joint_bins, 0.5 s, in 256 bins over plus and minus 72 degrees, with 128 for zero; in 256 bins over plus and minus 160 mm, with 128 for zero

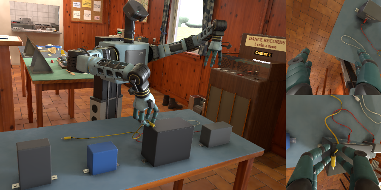R joints 103 69 -104 82 117 -85 -67, 495 -365 177, -1 39 -92, 22 90 37, 14, tips 19 -15 131, 19 15 131, -19 15 131, -19 -15 131. L joints 113 49 -83 84 -77 115 -52, 487 277 359, 0 0 -100, 0 -100 0, 112, tips 19 66 131, 19 -66 131, -19 -66 131, -19 66 131. Torso joints 725. Base. Camera 1027 -1140 571, -56 77 -29, 79 61 9

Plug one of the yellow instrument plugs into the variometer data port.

129 136 128 142 124 134 137 33 128 128 128 128 128 128 128 128 128 128 128 128 128 128 128 128 128 128 128 255 128 128 128 128 128 128 128 128 128 128 128 128 128 128 128 128
